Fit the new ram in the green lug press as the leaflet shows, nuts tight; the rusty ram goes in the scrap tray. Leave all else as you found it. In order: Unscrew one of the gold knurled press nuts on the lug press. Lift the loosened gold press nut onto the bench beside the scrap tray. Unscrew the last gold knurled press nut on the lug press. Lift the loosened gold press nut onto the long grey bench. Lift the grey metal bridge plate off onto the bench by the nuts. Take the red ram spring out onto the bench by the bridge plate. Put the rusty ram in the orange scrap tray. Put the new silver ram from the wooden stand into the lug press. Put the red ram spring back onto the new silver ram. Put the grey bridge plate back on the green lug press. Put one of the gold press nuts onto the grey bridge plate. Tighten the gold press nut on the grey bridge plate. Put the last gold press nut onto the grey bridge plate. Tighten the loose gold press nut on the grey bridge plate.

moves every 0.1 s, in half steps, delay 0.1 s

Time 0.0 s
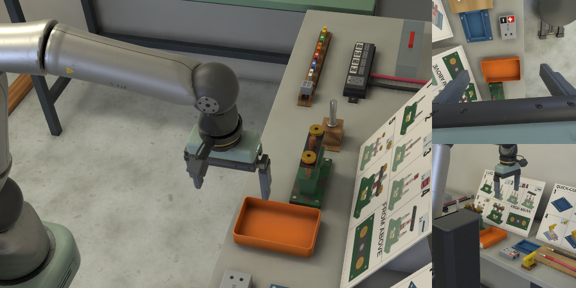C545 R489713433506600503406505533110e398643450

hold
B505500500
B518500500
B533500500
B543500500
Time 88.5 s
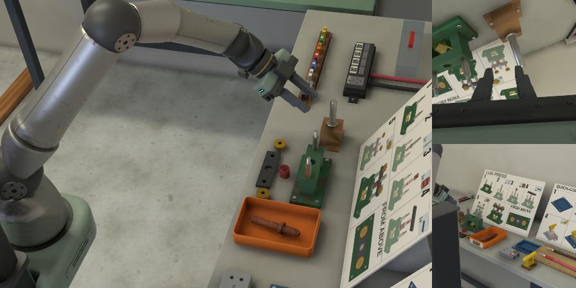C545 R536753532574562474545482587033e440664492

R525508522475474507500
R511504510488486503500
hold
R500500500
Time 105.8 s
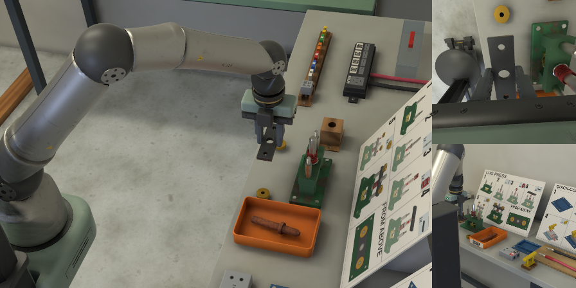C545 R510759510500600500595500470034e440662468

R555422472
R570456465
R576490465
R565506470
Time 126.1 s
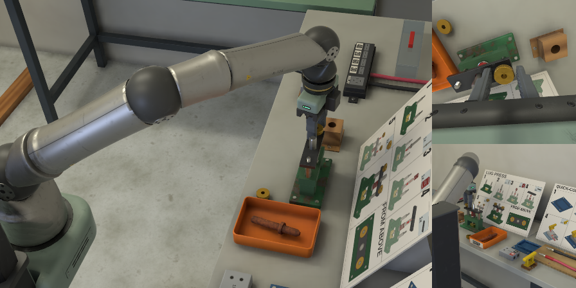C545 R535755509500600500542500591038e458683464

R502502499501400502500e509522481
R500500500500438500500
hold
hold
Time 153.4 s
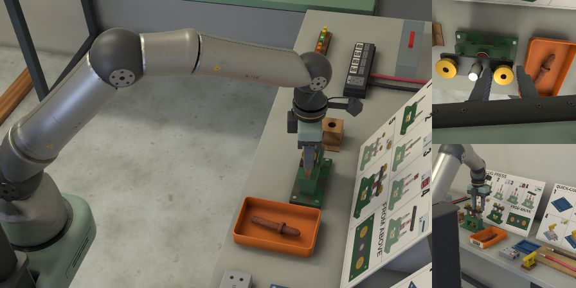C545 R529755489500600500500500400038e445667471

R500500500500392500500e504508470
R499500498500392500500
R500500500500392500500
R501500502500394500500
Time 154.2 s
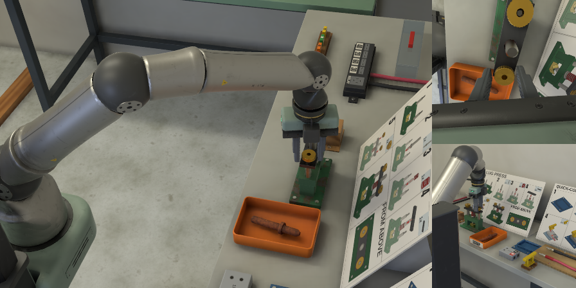C545 R529755489500600500600500510038e447671459

R498500501500392500500
R500500500500392500500
R502500499500394500500e509522470
R500500500500392500500
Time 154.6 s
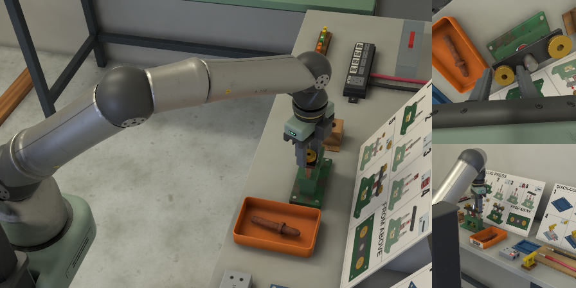C545 R529755489500600500560500580038e449673453

R500500500501392502500
R501500502500400500500
R500500500500440500500
R500500500500480500500
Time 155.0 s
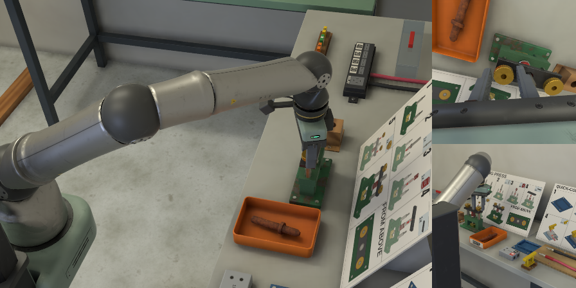C545 R529755489500600500488500599038e450678447

R500500500
hold
R500500500500508500462
R500500500500548500500
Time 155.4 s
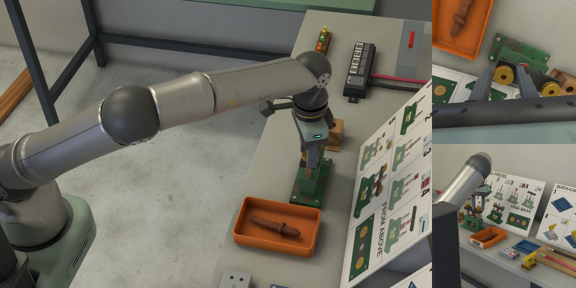C545 R529755489500600500485500599038e451678447

R500500500500588500500e496486515
R500500500500604500500
R500500500500608500500
R500500500500608500500
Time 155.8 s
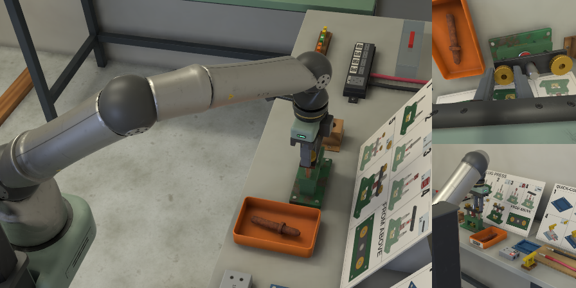C545 R529755489500600500548500588028e450676450

R500500500500608500500
R500500500500608500500e494488522
R500500500500608500500
R499500498500608500500
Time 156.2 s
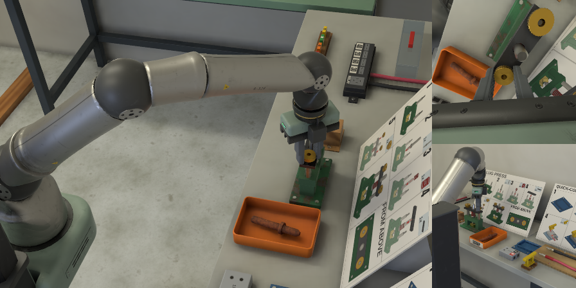C545 R529755489500600500597500523028e448672456

R498500501498608501500
R498500501498606501500
R498500501500606500500e497492523
R498500501501608502500
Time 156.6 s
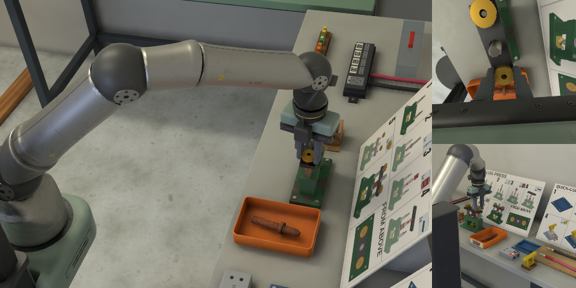C545 R529755489500600500582500443027e446669463

R498500501501608502500
R498500501500608500500
R498500501500608500500
R498500501501608502500e498496520
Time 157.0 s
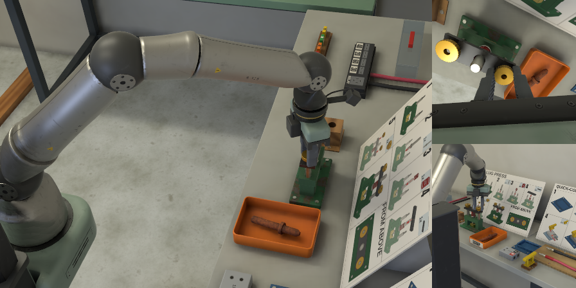C545 R529755489501600500513500401027e445667469

R498500501501608502500
R498500501500608500500
R498500501500606500500
R498500501501606502500
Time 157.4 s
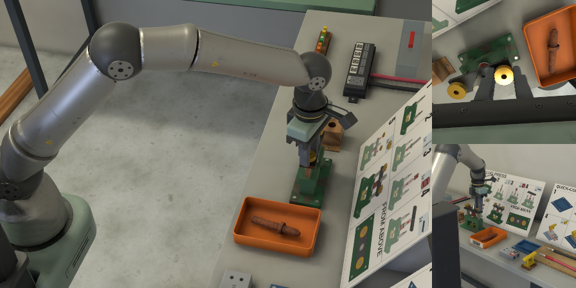C545 R529755489500600500435500424027e444666474

R498500501500608500500e498500520
R498500501500608500500
R498500501500608500500
R498500501500608500500
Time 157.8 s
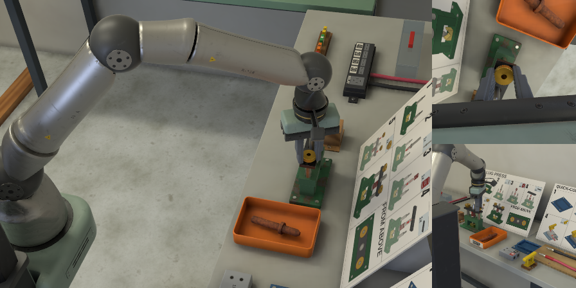C545 R529755489500600500400500497027e444666480

R498500501500608500500
R498500501500608500500
R500500500500592500511
R500500500500514500500e501500497
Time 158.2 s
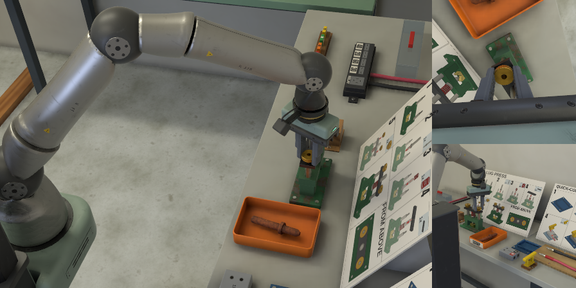C545 R529755489500600500430500571028e443666486

R500500500500432500500
R499500498500398500500
R498500501500392500500
R500500500500392500500
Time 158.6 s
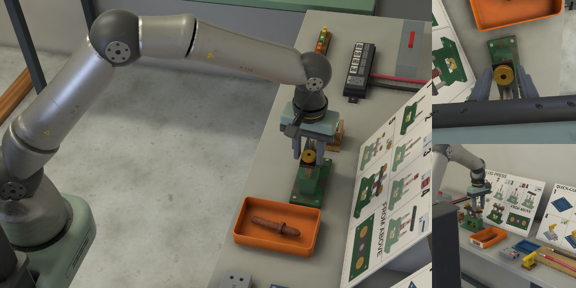C545 R528755489500600500405500531038e443666484

R502500499500392500500e504500468
R500500500500392500500
R500500500500392500500
R501500502500392500500
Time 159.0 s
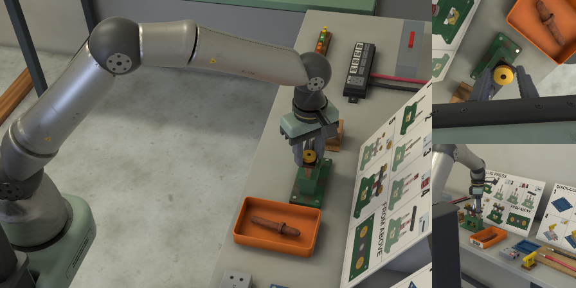C545 R529755489500600500413500450038e444666478

R500500500501394502500
R499500498501394502500
R500500500500392500500e505506467
R500500500500392500500
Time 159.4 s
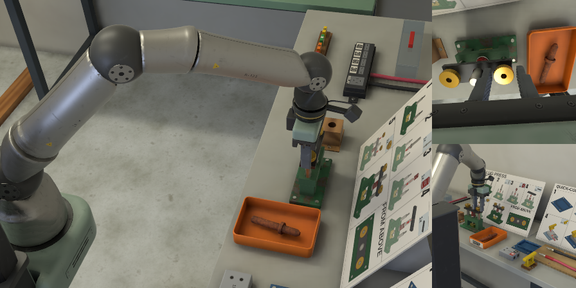C545 R529755489500600500479500402038e445666473

R499500498500392500500
R500500500500392500500
R500500500500392500500
R500502500500392500500e506510469
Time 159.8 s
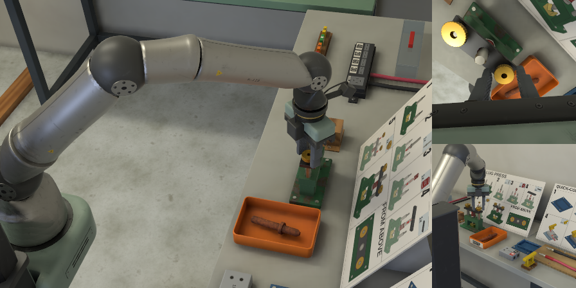C545 R529755489500600500559500419038e446668466

R500502500500394500500
R502500499500394500500
R501500502500392500500
R500500500500392500500
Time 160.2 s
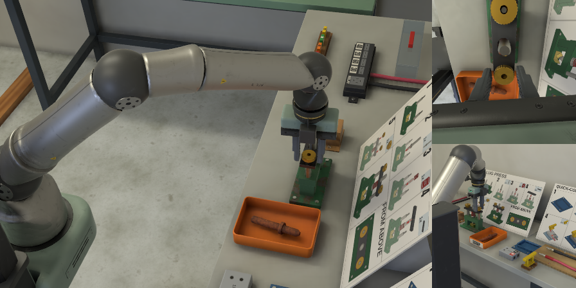C545 R529755489500600500599500489038e447670460

R500500500500392500500e506516469
R500500500500392500500
R500502500500394500500
R500500500500394500500
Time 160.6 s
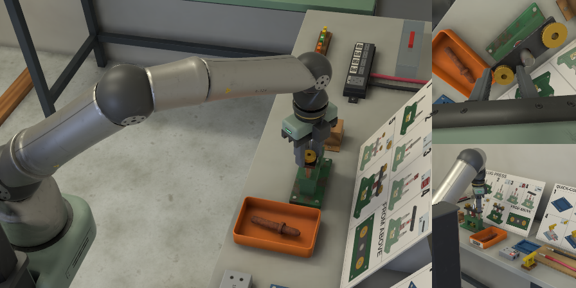C545 R529755489500600500575500566038e449673454

R500500500500392500500e509520470
R500500500500392500500
R500500500500400500500
R498500501500438500500
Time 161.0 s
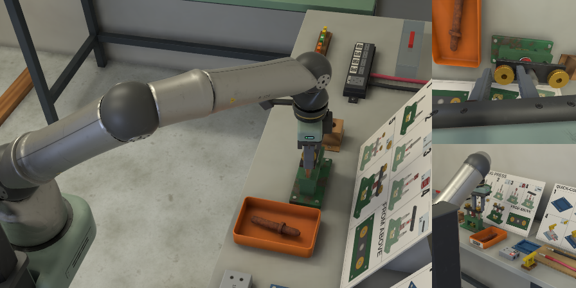C545 R529755489500600500502500600038e450677448

hold
R500500500
hold
R500500500501508502462
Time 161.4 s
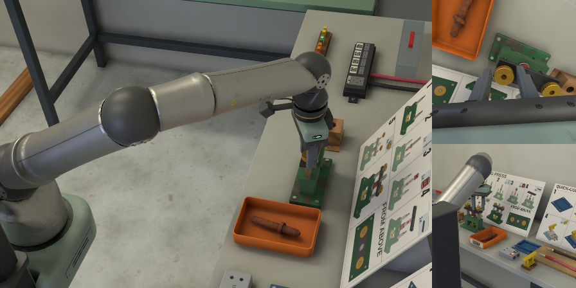C545 R529755489500600500484500599038e451678446

R500500500501546502500
R500502500500588500500
R500502500499606498500e492482521
R500500500500608500500
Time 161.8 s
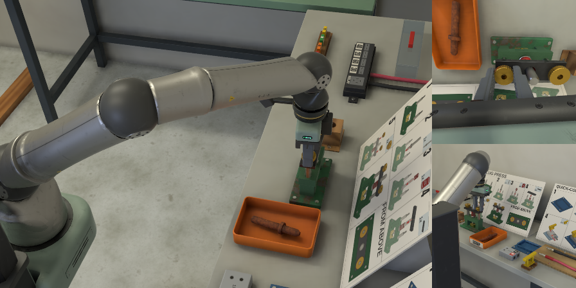C545 R529755489500600500530500595027e450677449

R500500500500606500500
R500500500500608500500
R500500500500608500500
R500500500500608500500e495488524
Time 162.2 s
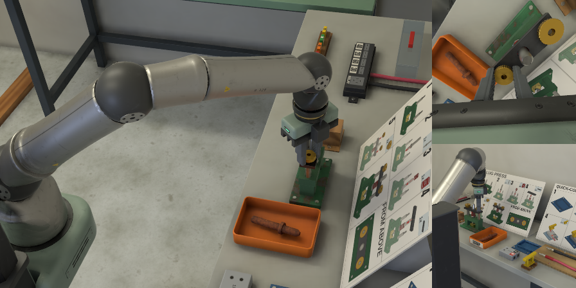C545 R529755489500600500591500542027e448673455

R499500498500608500500
R499500498498606501500
R499500498498608501500
R497500499500608500500e497490523
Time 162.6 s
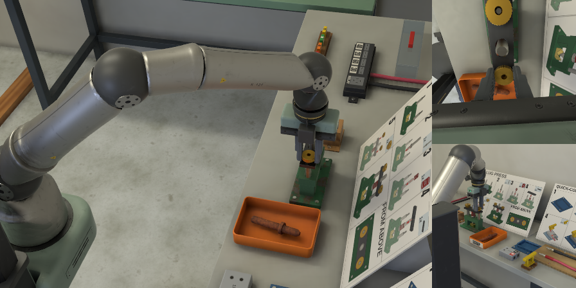C545 R529755489500600500592500461027e447670461

R497500499500608500500
R497500499501608502500
R497500499501608502500
R497500499500608500500
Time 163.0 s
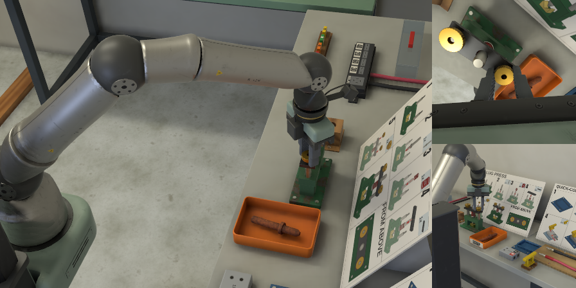C545 R529755489500600500533500406027e446668467

R498500501501606502500e497496523
R498500501501606502500
R498500501500608500500
R498500501500608500500
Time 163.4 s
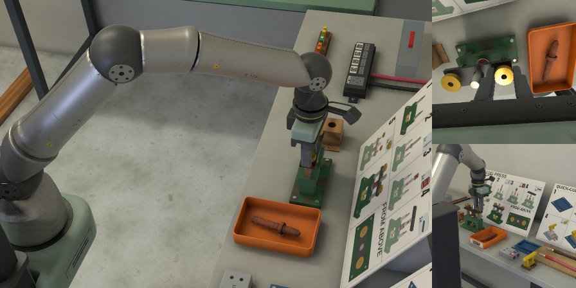C545 R529755489500600500452500412027e445666473

R498500501500608500500e498498520
R498500501500608500500
R498500501500608500500
R498500501500606500500
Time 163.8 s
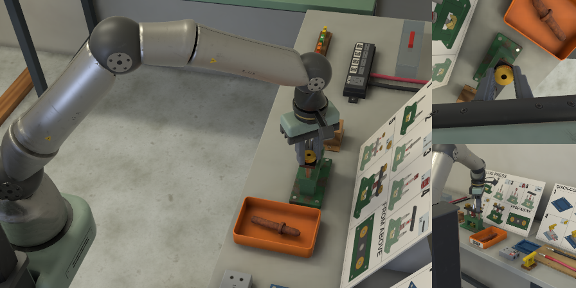C545 R529755489500600500403500477027e444666478

R498500501500606500500
R498500501500608500500
R498500501500608500500e499502522
R500500500500592500511
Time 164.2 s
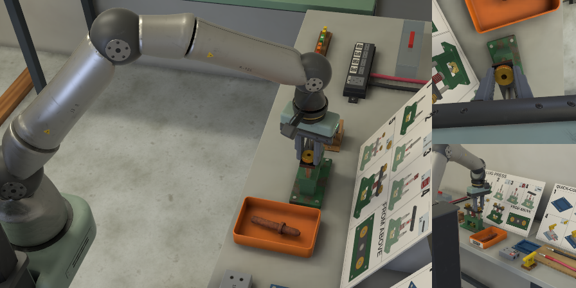C545 R529755489500600500417500556027e443666485

R500500500500516500500
R500500500500434500500
R499500498500398500500
R500500500500392500500
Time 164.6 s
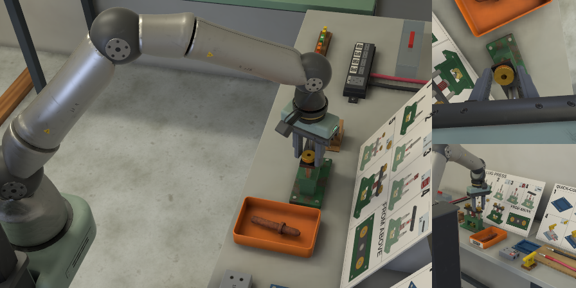C545 R529755489500600500414500550038e443666486

R501500502500392500500e504500468
R500500500500392500500
R500500500500392500500
R501500502500392500500
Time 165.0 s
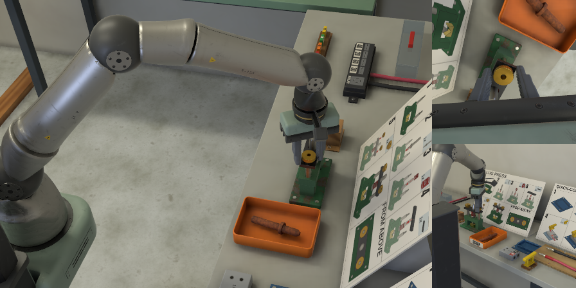C545 R528755489500600500405500469038e444666479

R502500499500392500500
R499500498501392502500e506504469
R498500501501394502500
R500500500500394500500
